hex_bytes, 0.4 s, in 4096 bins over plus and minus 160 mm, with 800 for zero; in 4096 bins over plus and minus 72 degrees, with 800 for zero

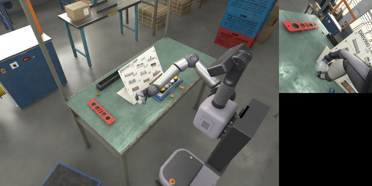R 17 997 841, 0 100 1, -74 -1 67, 32, tips 13 16 105, 20 61 105, 6 61 105, -9 35 47. Base. Camera 1915, 1 74 68, 100 -1 0

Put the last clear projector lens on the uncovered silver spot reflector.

3E47CF801800800800C89800800800800800800800800800800800800800800800
